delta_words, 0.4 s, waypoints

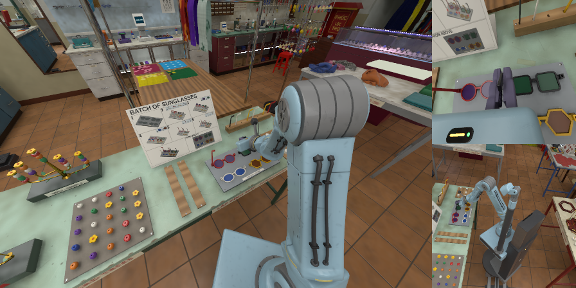R 133 497 517, -43 50 76, 87 0 49, 3. Base. Head 15 46. Camera 613, 0 72 70, 100 0 0

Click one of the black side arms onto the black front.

R left 1 down 11 away 2 tipaway 0 close 3 B500500500 E499500
